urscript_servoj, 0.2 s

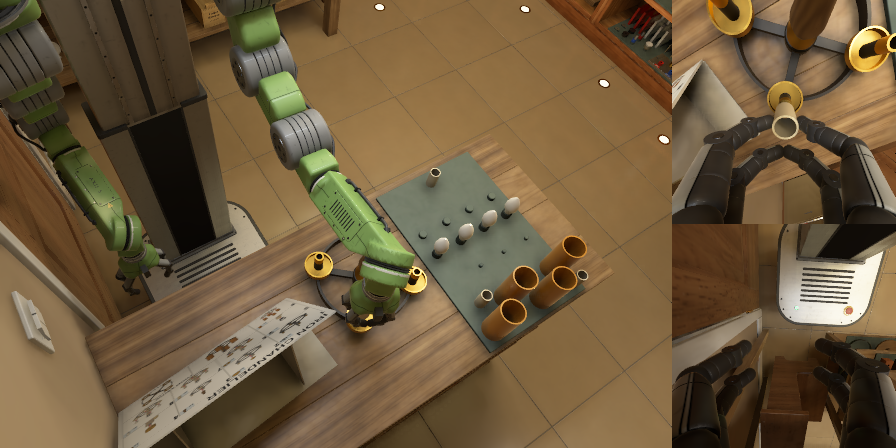R joints -9 -31 -9 104 159 76 73, 172 -185 702, 0 0 -100, -8 100 0, 70, tips 18 -43 147, 18 43 147, -18 43 147, -18 -43 147. L joints -3 21 44 37 135 127 20, 613 171 993, 0 0 -100, 46 89 0, 21, tips 18 20 146, 18 -18 146, -18 -6 143, -18 6 143. Torso joints 828. Base. Camera 834 -142 2029, -37 31 -88, 53 85 8
servoj([-0.1488, -0.5490, -0.1496, 1.8200, 2.7670, 1.3185, 1.2698]) # right
rq_move(114) # right
set_thumb([0.018, -0.043, 0.147]) # right
set_index([0.018, 0.043, 0.147]) # right
set_middle([-0.018, 0.043, 0.147]) # right
set_ring([-0.018, -0.043, 0.147]) # right
servoj([-0.0491, 0.3589, 0.7714, 0.6489, 2.3515, 2.2237, 0.3543]) # left
rq_move(212) # left
set_thumb([0.018, 0.020, 0.146]) # left
set_index([0.018, -0.018, 0.146]) # left
set_middle([-0.018, -0.006, 0.143]) # left
set_ring([-0.018, 0.006, 0.143]) # left
set_torso([0.828])
set_base([0.000, 0.000, 0.0000])

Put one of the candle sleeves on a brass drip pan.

servoj([-0.1480, -0.5487, -0.1496, 1.8197, 2.7672, 1.3187, 1.2688]) # right
rq_move(113) # right
servoj([-0.0494, 0.3341, 0.7859, 0.6634, 2.3429, 2.2251, 0.3521]) # left
rq_move(243) # left
set_thumb([0.018, 0.009, 0.142]) # left
set_index([0.018, -0.002, 0.140]) # left
set_middle([-0.018, -0.001, 0.141]) # left
set_ring([-0.018, 0.001, 0.141]) # left
set_base([0.000, 0.000, 0.0001])
